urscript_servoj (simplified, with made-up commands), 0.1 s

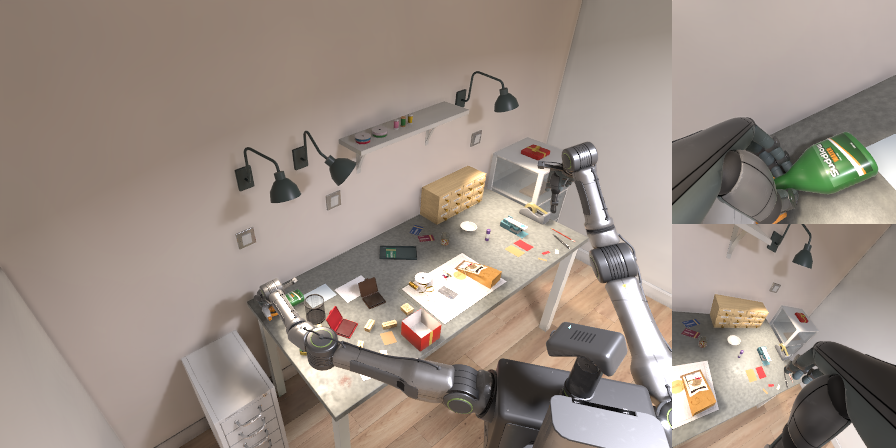R joints 119 7 38 13 -116 27, 712 39 1179, 0 0 -100, 100 0 0, 114, tips 18 -13 147, 25 124 148, 5 125 149, -15 125 145, -33 123 122. L joints 0 91 43 95 -52 10, 415 1018 699, 15 -11 -98, -57 -82 0, 17, tips 17 -38 148, 27 -74 149, 8 -72 149, -12 -50 67, -26 -49 61. Torso joints 390. Camera -691 344 2020, 76 27 -59, 29 -96 -6
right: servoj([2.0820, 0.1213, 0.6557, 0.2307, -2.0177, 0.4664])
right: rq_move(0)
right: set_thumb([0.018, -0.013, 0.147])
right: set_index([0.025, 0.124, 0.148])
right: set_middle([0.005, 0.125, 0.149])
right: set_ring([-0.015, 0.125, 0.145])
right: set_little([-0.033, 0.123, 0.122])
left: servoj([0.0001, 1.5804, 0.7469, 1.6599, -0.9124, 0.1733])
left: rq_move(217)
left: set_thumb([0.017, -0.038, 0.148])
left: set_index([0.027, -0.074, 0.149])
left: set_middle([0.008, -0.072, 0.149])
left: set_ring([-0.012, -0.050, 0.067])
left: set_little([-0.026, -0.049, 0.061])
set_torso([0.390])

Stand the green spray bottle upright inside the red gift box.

right: servoj([2.0810, 0.1216, 0.6579, 0.2313, -2.0186, 0.4666])
left: servoj([0.0584, 1.6019, 0.8497, 1.3888, -1.0044, 0.3004])
left: rq_move(251)
left: set_thumb([0.023, -0.074, 0.132])
left: set_index([0.025, -0.055, 0.142])
left: set_middle([0.007, -0.055, 0.140])
left: set_ring([-0.013, -0.051, 0.067])
